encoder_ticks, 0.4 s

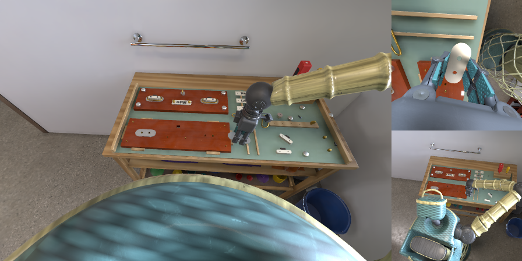R joints 115 35 51 129 92 56 1, 542 -77 96, 0 6 -100, -100 7 0, 40. Torso joints 663. Base. Camera 120 16 700, 55 13 -82, 22 -97 0
3352,2450,2627,3518,3089,2683,2054,40,663,0,0,2048

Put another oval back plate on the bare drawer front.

3318,2301,2688,3440,3124,2702,2002,30,663,0,0,2048
